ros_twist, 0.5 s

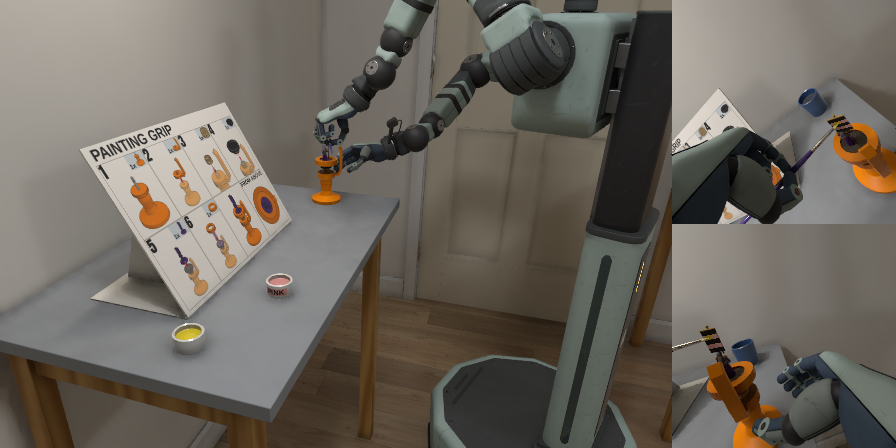R 522 159 879, 18 88 -44, 98 -21 -2, 46, tips 13 10 105, 17 68 106, 3 68 105, -11 69 102. L 479 269 962, 10 -2 -99, -79 -61 -7, 0, tips 15 -31 91, 16 -44 91, 6 -38 53, -9 -36 47. Base. Camera -244 1151 1258, 57 -72 -40, -78 -62 0

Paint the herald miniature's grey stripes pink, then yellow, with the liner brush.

right_twist: {linear: {x: 0.000, y: 0.000, z: 0.000}, angular: {x: 0.00, y: 0.00, z: 0.00}}
right_gripper: {position: 0.046}
right_thumb: {thumb_x: 0.000, thumb_y: 0.000, thumb_z: 0.000}
right_index: {index_x: 0.000, index_y: 0.000, index_z: 0.000}
right_middle: {middle_x: 0.000, middle_y: 0.000, middle_z: 0.000}
right_ring: {ring_x: 0.000, ring_y: 0.000, ring_z: 0.000}
left_twist: {linear: {x: 0.000, y: -0.012, z: 0.000}, angular: {x: 0.00, y: 0.00, z: 0.00}}
left_gripper: {position: 0.000}
left_thumb: {thumb_x: 0.000, thumb_y: 0.000, thumb_z: 0.000}
left_index: {index_x: 0.000, index_y: 0.000, index_z: 0.000}
left_middle: {middle_x: 0.000, middle_y: 0.000, middle_z: 0.000}
left_ring: {ring_x: 0.000, ring_y: 0.000, ring_z: 0.000}
cmd_vel: {linear: {x: 0.000, y: 0.000}, angular: {z: 0.000}}
